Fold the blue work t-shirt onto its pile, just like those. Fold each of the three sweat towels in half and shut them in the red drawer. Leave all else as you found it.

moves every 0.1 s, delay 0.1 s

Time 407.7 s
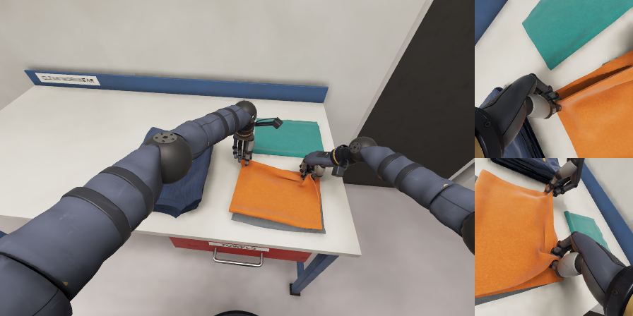C549 R566661361497600492426503567000t516544622i521558625m504556624r487553622l472555609e609589278 L510656376495591458490458410001t515463625i523447626m504447626r487450622l472447609e466578312 E506549

R501500500t499490502i500502500m500505502r500508500l501506500 L500501501504500499500t500504499i498491499m500491499r500492500l500491500
R502500498t499488503i500503500m500506502r500508500l500506500 L501499501504500499500t500503499i498494499m500494500r500495500l500495500
R502500497t500485502i500507500m500508501r500507500l500507500 L501499501503500499500t500507499i498491499m500493500r500492500l500493500
R502500497t500493501i500504500m500503500r500504500 L499500502502500500500t500504500i500496500l501495500
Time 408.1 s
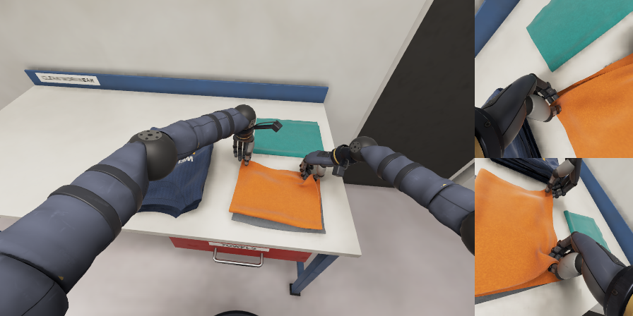C549 R566662360497600492426503567015t515532625i521561625m504562626r487562621l473562609e609590278 L510656377496593463490463408013t515466624i521439625m504439625r487441622l472439609e460578313 E506549

R503500497t500494500i500506500m500505500r500506500l500508500 L499500502502500500500t500505501i500496501m500496501r500494500l501494500
R504500497t500498500i500503500m500502500r500503500l500504500 L500499502503500499500t500506501i501496501m500495501r500494500l501493500
R504500497t500494500i500506500m500506500r500506500l500506500 L500498503503500499500m500496500
R505499498t500498500i500502500m500503500r500502500l500502500 L500498504503500500500
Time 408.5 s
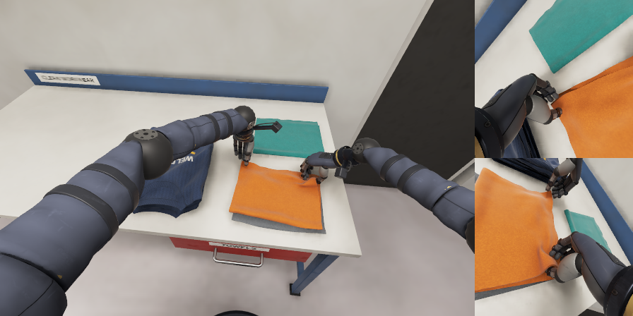C549 R568662359497600492426503567026t515527625i521567625m504567626r487567622l473570609e610589276 L510656378497594467489467406025t515473625i521433626m504433626r487433622l473431609e458577313 E506549

R510500500501500500500t500494500i500505500m500506500r500506500l500506500 L500497506505500500500t500503500i500497500m500497500r500497500l500497500
R517500503503500499500t500498500i500502500m500503500r500503500l500503500e505497497 L501495508507500499500r500497500
R524501505504500499500t500494500i500506500m500505500r500506500l500506500e505497497 L500492510508500499500t500504500i500496500m500495500r500495500l500496500
R526500506503500499500t500497500i500503500m500502500r500502500l500502500 L500489511508500499500m500497500r500497500
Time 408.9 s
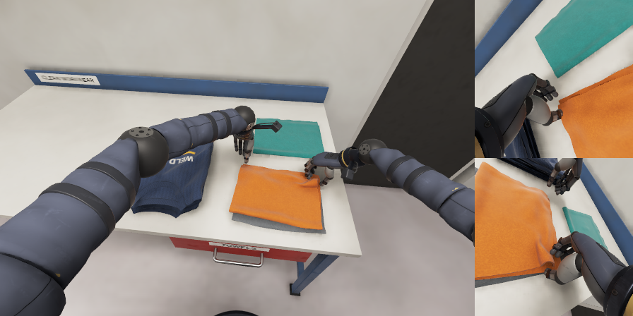C549 R575662360498600496426501567035t515522625i521572625m504572626r487573622l472575610e612589275 L510654382497597476489476404031t515476625i521430626m504430625r487429622l473428609e456576314 E506549

R522501504503501498500t500495500i500505500m500505500r500505500l500505500 L500488509508500499500t500505500i500496500m500495500r500496500l500495500
R517500503503502498500i500502500m500503500r500502500l500502500 L499488506507500499500t500503500m500498500r500498500l500497500
R512497501502505499500t500497500i500503500m500503500r500503500l500503500 L497489502506500499500t500504500i500496500m500497500r500497500l500496500
R507493499501508500500t500497500i500502500m500502500r500502500l500502500 L497488500505500499500m500498500r500497500
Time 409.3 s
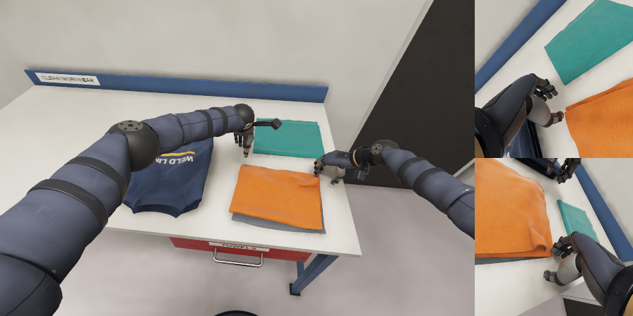C549 R583661362500600500428500570044t515517625i521576625m504577626r487577622l472579610e614588273 L510649385499599486489486402040t515480625i521426626m504426625r487426622l473423609e451573315 E506549

R503488499500510500500 L497487499505500499500t500503500i500497500m500497500r500497500l500498500e487488504
R503482499500511500500i500502500m500502500r500502500 L496487498504500500500t501503500i500498500m500497500r500497500l500498500
R502477499500511500500i500501500 L495486497504500500500i500498500l500498500
R502474499500511500500t501499500i500501500l500501500 L494486497504500499500t500503500i500498500m500498500r500498500l500497500
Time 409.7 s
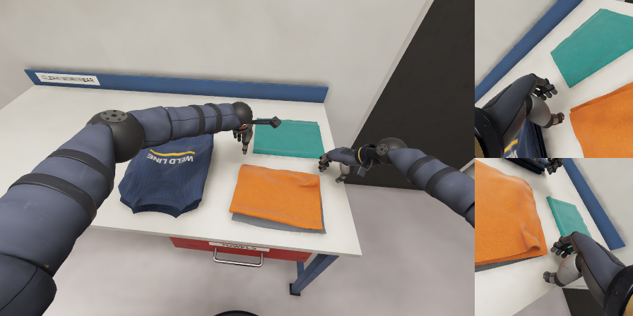C549 R585654361500600500441500580048t514515625i521578625m504579626r487579622l472580610e619584270 L508643385499600493489493401046t515484625i521423626m504422625r487422622l473420610e445568316 E506549

R501472499500510500500 L495486496504500499500t500502500
R501474499500509500500 L495487495504500500500m500499500r500498500
R501479499500507500500e507487498 L496490496503500500500i500499500r500499500
R500486499500504500500e505489499 L497493498
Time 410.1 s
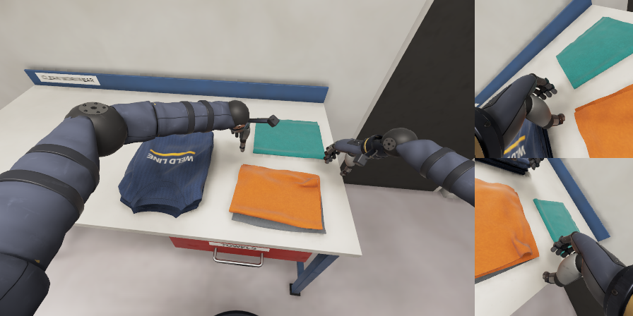C549 R585644361500600500451500587049t515515625i521579625m504579626r487579622l472581610e623579268 L507638384500600499489499401049t515485625i521422626m504421625r487420622l473418610e440565317 E506549

R500493500500502500500 L498497499
L500499499500500500500
hold
L500500500
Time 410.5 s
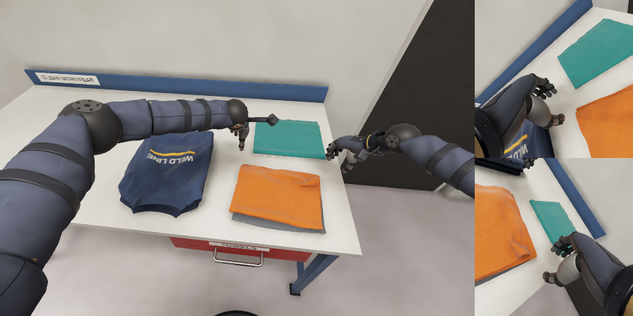C549 R585641361500600500454500589049t515515625i521579625m504579626r487579622l472581610e624576267 L506637383500600500489500401050t515485625i521421626m504421625r487420622l473418610e438564317 E506549

hold
B494500500
B484500500
B472500500
B461500500
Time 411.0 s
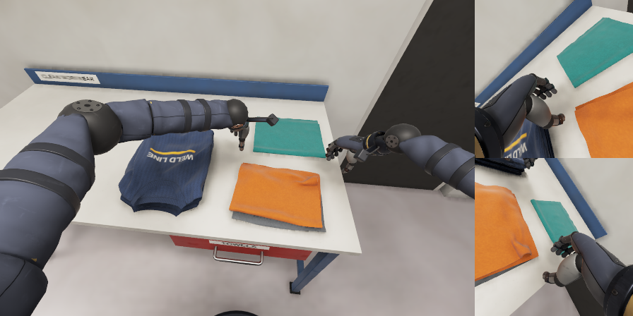C549 R585642360500600500454500589049t515515625i521579625m504579626r487579622l472581610e624576264 L506637383500600499489499401050t515485625i521421626m504421625r487420622l473418610e438564313 E506549

R499496495 B452500500
B445500500
R500499499500500500500 B440500500
B436500500
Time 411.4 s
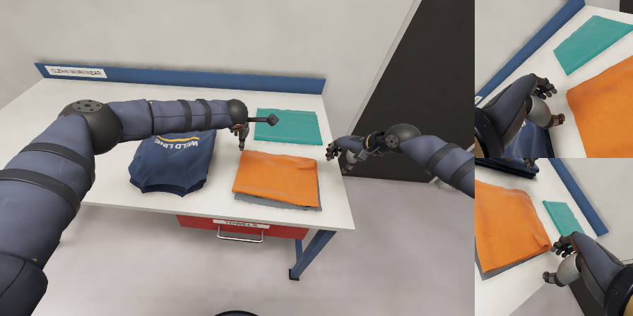C549 R585641361500600500454500589049t515515625i521579625m504579626r487579622l472581610e624576264 L506637383500600500489500401050t515485625i521421626m504421625r487420622l473418610e438564313 E506549

B435500500
B436500500
B438500500
B443500500
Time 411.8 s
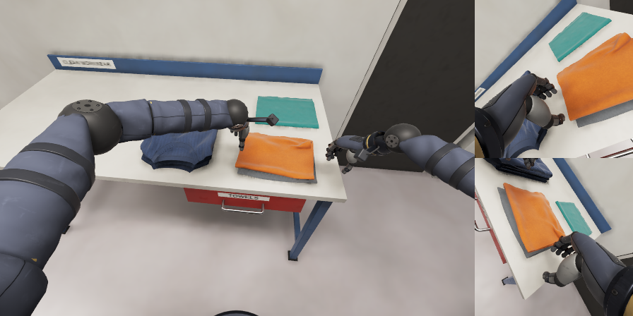C549 R585641361500600500453500589049t515515625i521579625m504579626r487579622l472581610e624576265 L506637383500600500489500401050t515485625i521421626m504421625r487420622l473418610e438564314 E506549

B451500500
B460500500
B470500500
B481500500
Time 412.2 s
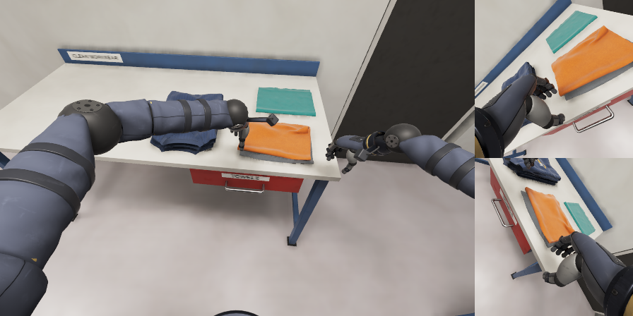C549 R585641361500600500454500589049t515515625i521579625m504579626r487579622l472581610e624576267 L506636384500600500489500401050t515485625i521421626m504421625r487420622l473418610e438564316 E506549

hold
hold
hold
hold
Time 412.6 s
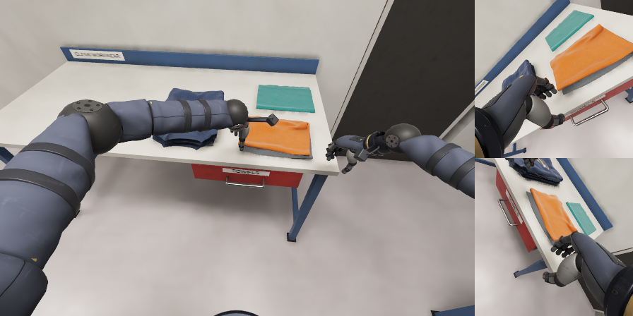C549 R585641361500600500454500589049t515515625i521579625m504579626r487579622l472581610e624576268 L506637383500600500489500401050t515485625i521421626m504421625r487420622l473418610e438564317 E506549

hold
hold
hold
hold
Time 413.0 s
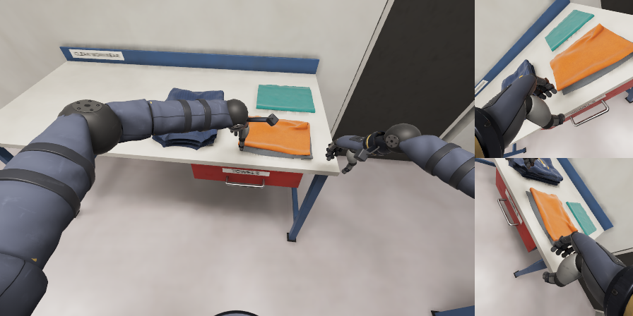C549 R585641361500600500454500589049t515515625i521579625m504579626r487579622l472581610e624576268 L506637384500600500489500401050t515485625i521421626m504421625r487420622l473418610e438564317 E506549

R499497502500501500500i500501500r500501500 L500501498502500500500
R498493503501502500500 L500500493505500500500
R496487504502503501500 L500500487508500499500
R495483506502504501500t500499500m500501500l500501500 L500501483511500499500t500499500i500501500m500501500r500501500l500501500
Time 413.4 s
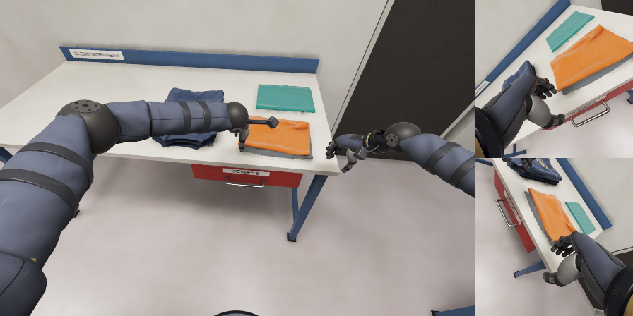C549 R585640362500600501455499589050t515515625i521579625m504579626r487580622l472581610e624575267 L506637382500600503489503401050t515485625i521421626m504421625r487420622l473418610e436564316 E506549

R495482509502504500500 L500504481512500499500
R494482510502504501500 L501505481513500498500
R494483509502505501500 L502505482514500498500r500501500e493511497
R494483509502505501500i500501500 L502506483514500498500t500498500i500501500r500501500l500501500e496512497
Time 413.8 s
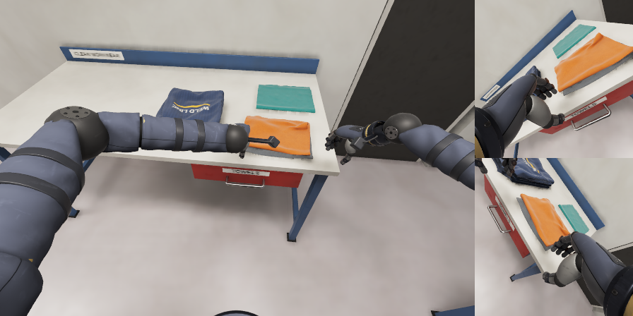C549 R583633365498600504460496592051t515514625i521579625m504580626r487580622l472582610e624574269 L506638375502598521489521403048t515485625i521422626m504422625r487421622l473419610e431567315 E506549

R494484508502505501500 L502507484514500498500t500499500m500501500e497516496
R494486508503505501500 L501508485514500499500r500501500e499517496
R494487509503505501500 L501508488514500499500i500501500e502517496
R494489509502505500500t500499500m500501500r500501500l500501500 L502508490514500498500t500499500i500501500r500501500l500501500e505517496
